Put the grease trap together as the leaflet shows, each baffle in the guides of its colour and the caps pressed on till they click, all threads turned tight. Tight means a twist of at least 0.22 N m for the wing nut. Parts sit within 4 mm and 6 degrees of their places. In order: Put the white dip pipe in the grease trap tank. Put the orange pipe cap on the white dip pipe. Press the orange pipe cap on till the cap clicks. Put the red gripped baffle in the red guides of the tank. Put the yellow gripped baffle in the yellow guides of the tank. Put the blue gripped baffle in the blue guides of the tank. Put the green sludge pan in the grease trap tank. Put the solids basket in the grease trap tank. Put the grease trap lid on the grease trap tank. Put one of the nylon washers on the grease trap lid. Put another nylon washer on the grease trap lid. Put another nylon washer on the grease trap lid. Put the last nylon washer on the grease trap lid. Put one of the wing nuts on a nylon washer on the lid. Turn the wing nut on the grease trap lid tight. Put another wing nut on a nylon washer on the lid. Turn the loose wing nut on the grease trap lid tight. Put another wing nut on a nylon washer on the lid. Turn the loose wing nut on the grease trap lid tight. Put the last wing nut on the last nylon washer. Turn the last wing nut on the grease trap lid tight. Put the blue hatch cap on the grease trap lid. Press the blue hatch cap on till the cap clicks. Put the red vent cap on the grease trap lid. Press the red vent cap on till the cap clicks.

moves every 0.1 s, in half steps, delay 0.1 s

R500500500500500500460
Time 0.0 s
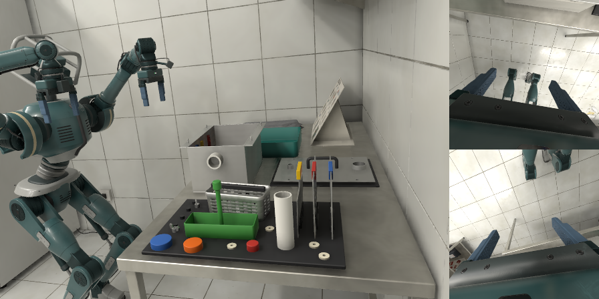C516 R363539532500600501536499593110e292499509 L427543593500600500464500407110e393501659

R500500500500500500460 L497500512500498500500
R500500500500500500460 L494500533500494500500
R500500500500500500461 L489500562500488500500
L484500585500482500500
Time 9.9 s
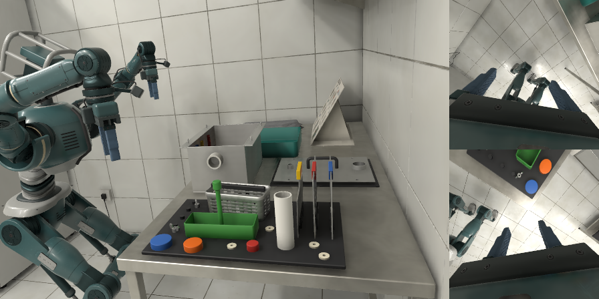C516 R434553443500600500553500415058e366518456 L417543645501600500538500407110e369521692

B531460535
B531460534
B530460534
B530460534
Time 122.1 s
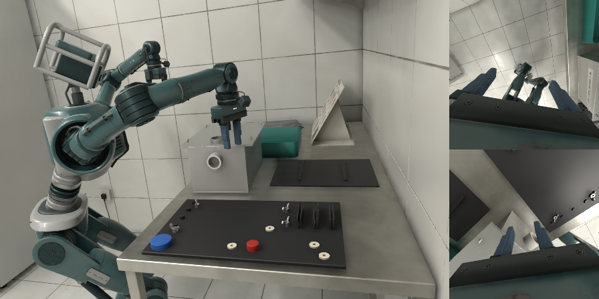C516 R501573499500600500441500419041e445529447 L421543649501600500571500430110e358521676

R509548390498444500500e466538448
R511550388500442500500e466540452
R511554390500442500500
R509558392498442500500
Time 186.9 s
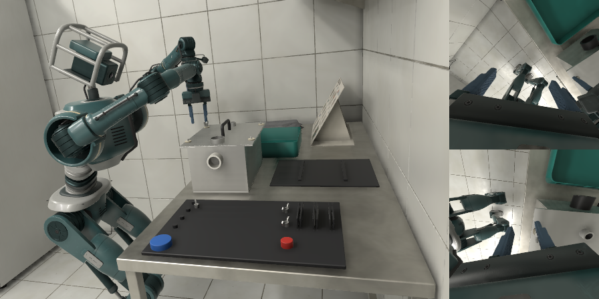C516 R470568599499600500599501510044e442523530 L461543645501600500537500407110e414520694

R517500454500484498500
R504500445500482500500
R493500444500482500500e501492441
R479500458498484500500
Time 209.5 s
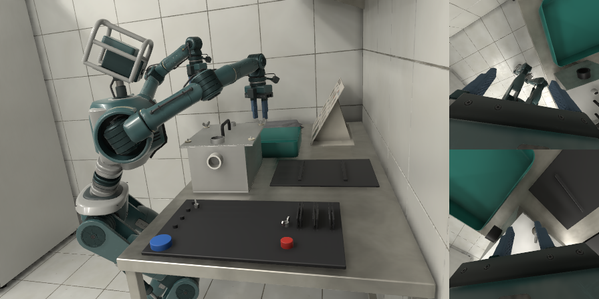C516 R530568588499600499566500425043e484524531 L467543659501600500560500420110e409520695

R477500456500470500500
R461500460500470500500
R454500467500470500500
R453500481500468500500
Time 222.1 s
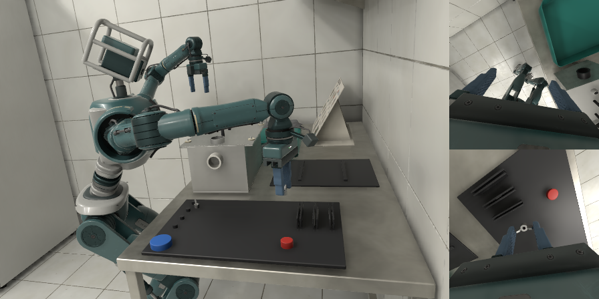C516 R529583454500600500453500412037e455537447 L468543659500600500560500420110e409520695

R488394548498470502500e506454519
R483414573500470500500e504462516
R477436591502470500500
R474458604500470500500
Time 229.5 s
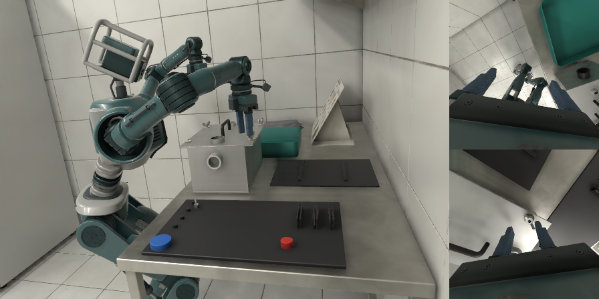C516 R511567529500600500547500412044e470521467 L468543659500600500560500420110e409520695

R472500519500470502500
R487500528500470500500
R508500531500470500500
R526500531500470500500
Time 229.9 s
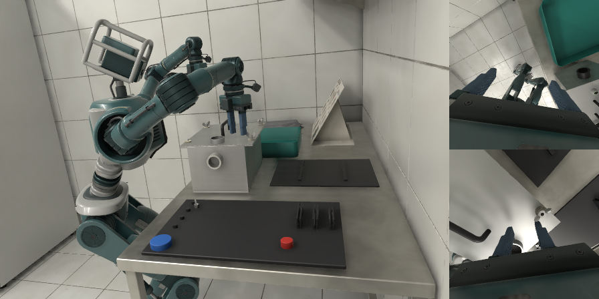C516 R507567533500600499567500426044e471521468 L467543659501600500560500420110e409520695

R535500522502470500500
R540500511502468500500
R532500502500476500500
R518500500500488500500
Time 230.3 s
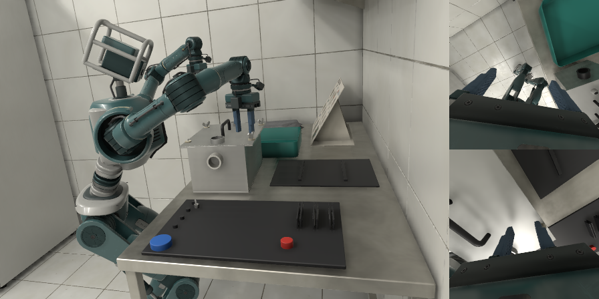C516 R513567536499600500580501440043e474522472 L467543659501600500560500420110e409520695

R504500500
hold
hold
R507500487500488500500e495498495
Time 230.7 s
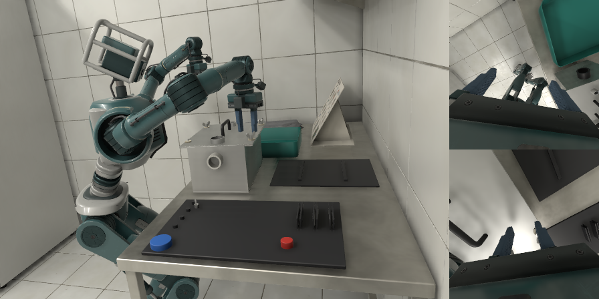C516 R514567536499600500582501442044e475522473 L468543659501600500560500420110e409520695

R511500473500476500500
R503500459500470500500
R490502451500470500500
R476502451500468500500
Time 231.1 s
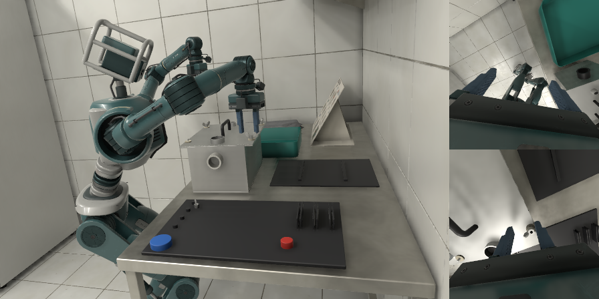C516 R515567531499600501590501457043e473523470 L468543659500600500560500420110e409520695

R466500454498470500500
R462500470498470500500
R464500486500470500500
R470500506500470500500
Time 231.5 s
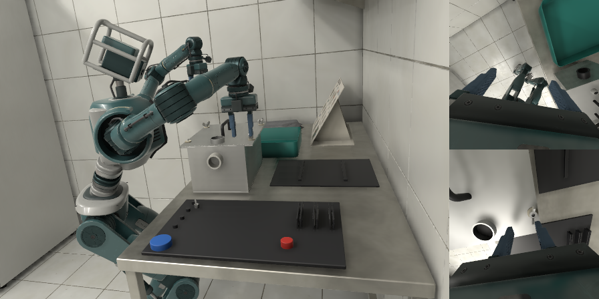C516 R508568523500600500598500480044e467527461 L468543659500600500560500420110e409520695

R478500521500470500500
R492500535500468502500
R505502542500468502500e522488530
R517500538500468500500
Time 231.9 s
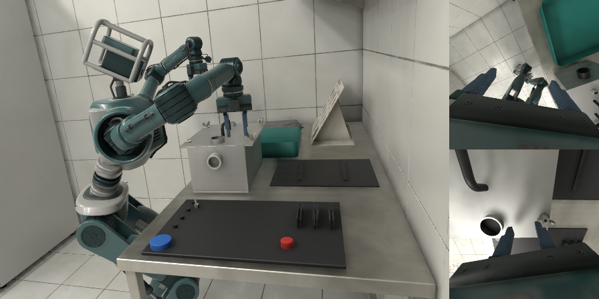C516 R505568528499600500600501502044e470526464 L468543659500600500560500420110e409520695

R526500529500470500500
R529500511500470500500
R532500494502470500500
R529500474502470500500
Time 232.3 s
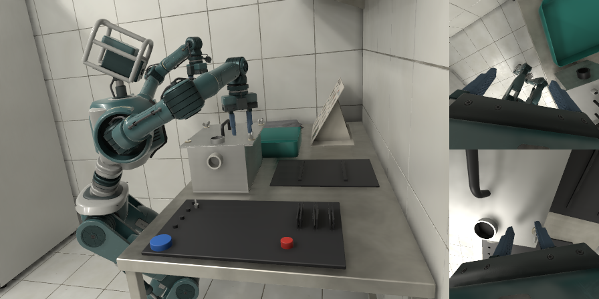C516 R510568532499600500598501522043e473526468 L468543659501600500560500420110e409520695

R525502457500470500500
R516502446500470498500
R507502443500470498500
R494500450500470500500
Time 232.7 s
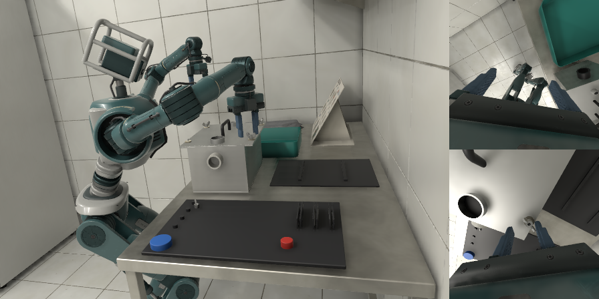C516 R514568523499600501591500543044e472529465 L468543659500600500560500420110e409520695

R484500466498470500500
R474500485498470500500
R470500502498468500500e489496491
R470500520500468500500
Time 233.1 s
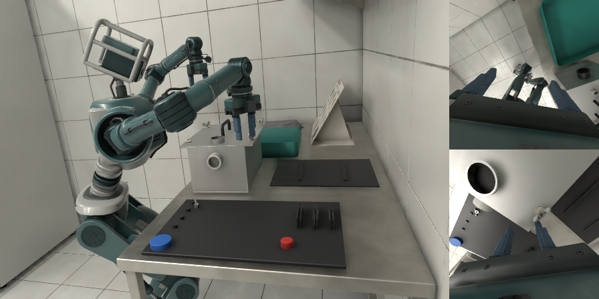C516 R511568517500600500579500561044e468531459 L468543659500600500560500420110e409520695

R476500533500470500500
R485500540500470502500
R499500538500470502500
R515500528500468500500
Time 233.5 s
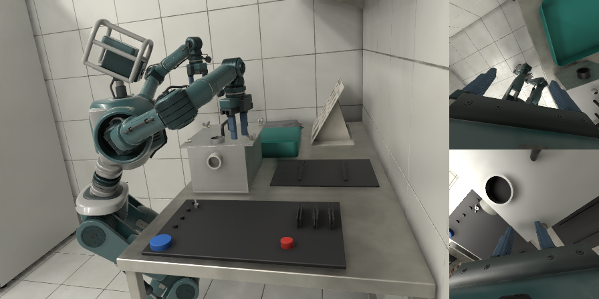C516 R507568524499600500562501579043e470530462 L467543659501600500560500420110e409520695

R528500517500468500500
R540500501500470500500
R547502486500470500500
R543502471502470500500
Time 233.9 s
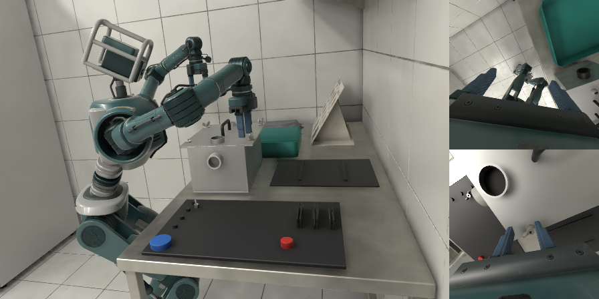C516 R513568526499600500545501590043e473530465 L467543659501600500560500420110e409520695

R535500470502472500500
R510500501500484498500
R488500534
R484504536e508490515
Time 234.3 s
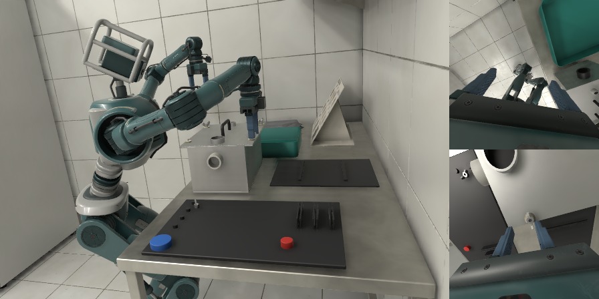C516 R518568524499600500530500595044e473532465 L468543659501600500560500420110e409520695

R492508515500500500500e500494504
R498508500
hold
hold
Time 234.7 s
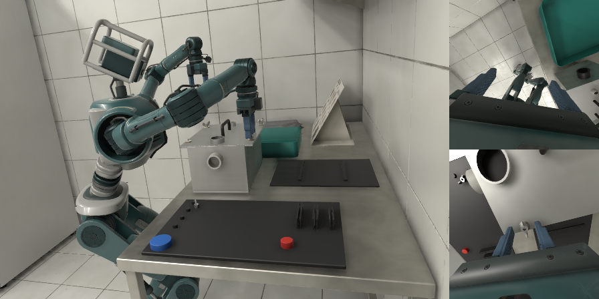C516 R516569527499600500530500596044e474531467 L468543659500600500560500420110e409520695

hold
R500504500500492500500
R500508500500484500460
R500508500500486500460
R500504500500494500461
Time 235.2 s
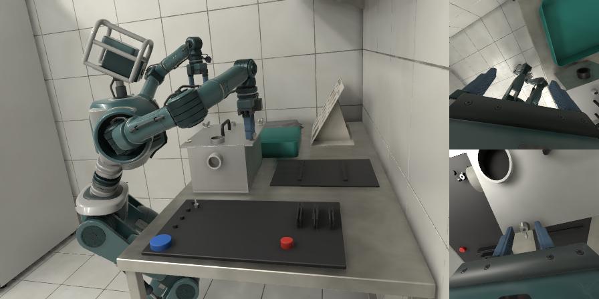C516 R516570527499600500524500597039e474531467 L468543659501600500560500420110e409520695

hold
hold
R500500500
R500500500500506500500
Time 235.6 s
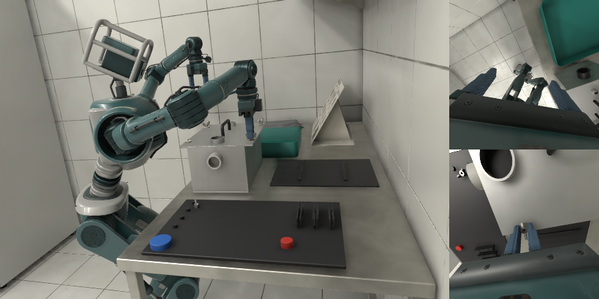C516 R516571527499600500522500598014e474532467 L468543659501600500560500420110e409520695

R500500500500542500500
R500500500500580500500
R500500500500600500500
R500500500500602500500e494484501
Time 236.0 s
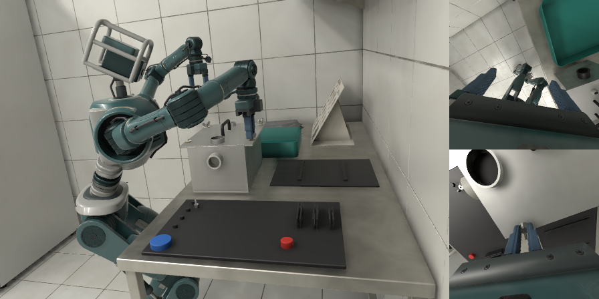C516 R516571527499600500548500588014e474531467 L468543659501600500560500420110e409520695

R500500500500602500500
R500500498500604500500
R500500498500604500500
R498500498500606500500e494484501
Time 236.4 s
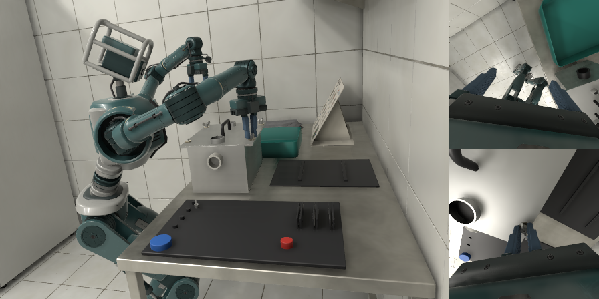C516 R516571527499600500594500533014e473529467 L468543659500600500560500420110e409520695

R498500500500604500500
R498498500500604500500
R498498500500604500500
R498498500500600500500e492484503
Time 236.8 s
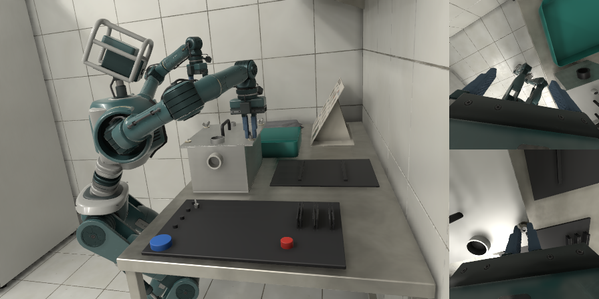C516 R516571527500600500592500461013e472526467 L468543659501600500560500420110e409520695

R498498500500568500500
hold
hold
hold
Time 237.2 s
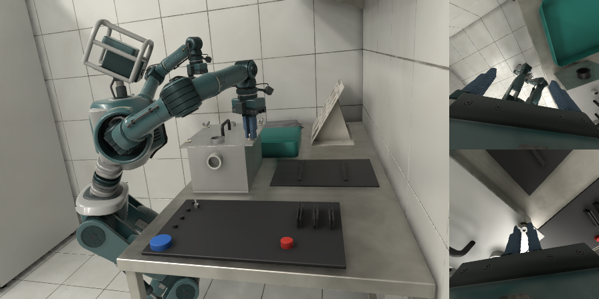C516 R516571527500600500566500425014e472524467 L468543659500600500560500420110e409520695

R498498500500506500510
R498498500500504500509
hold
hold
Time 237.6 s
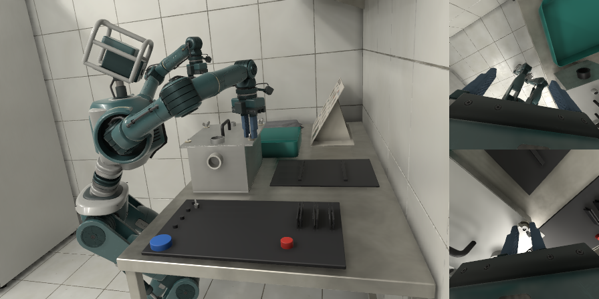C516 R516570527500600500565500424023e471524467 L467543659501600500560500420110e409520695

hold
hold
R500476500
R500450498500504500510
R499440490500522500500
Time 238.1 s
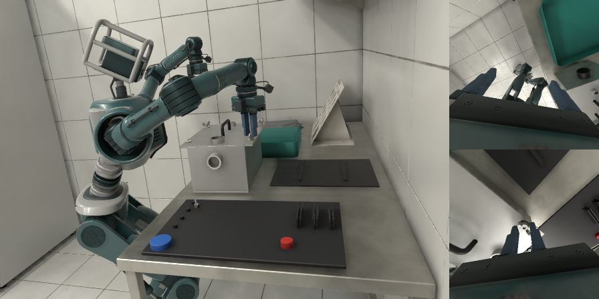C516 R516567527500600500564500423023e471524468 L468543659500600500560500420110e409520695

R496448480500542500500
R495466478500564500500
R496486480500582500500e483484492
R498498484500590500500e483486492
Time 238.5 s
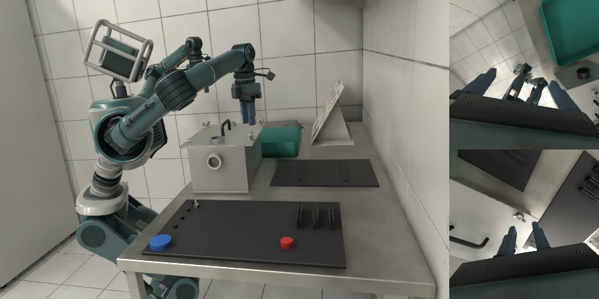C516 R515558523499600500526500403033e468519467 L468543659501600500560500420110e409520695

R498502484500590500500e485488492
R496502484500590500500
R496504486500590500500
R496506486500590500500
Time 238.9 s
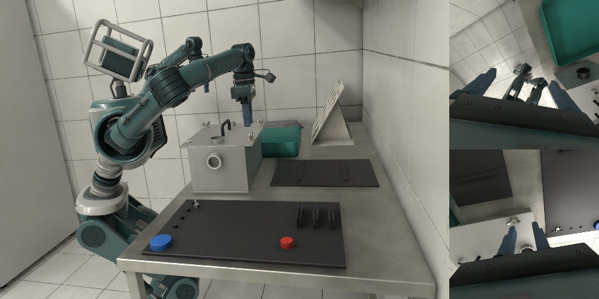C516 R515558520499600500462500407033e465517465 L468543659501600500560500420110e409520695

R498506486500590500500
R498506484500590500500e485490494
R498504486500588500500e483488494
R497504490500572500500e487492495
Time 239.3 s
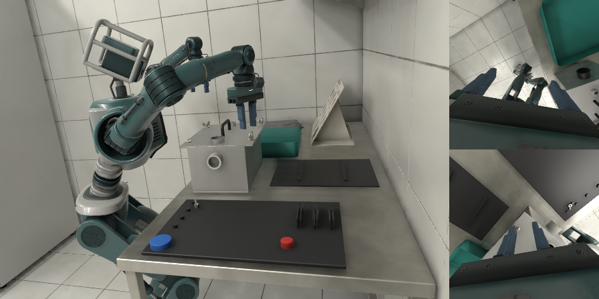C516 R514559517499600500414499449033e462515464 L468543659500600500560500420110e409520695

R497504492500552500500e491496495
R500502496500530500500
R500500498
hold
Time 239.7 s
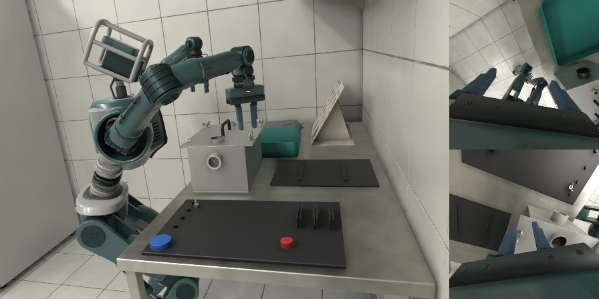C516 R514560516499600500404499472033e461515463 L468543659501600500560500420110e409520695

hold
B496501495
B486504482
B472509463
B461513447
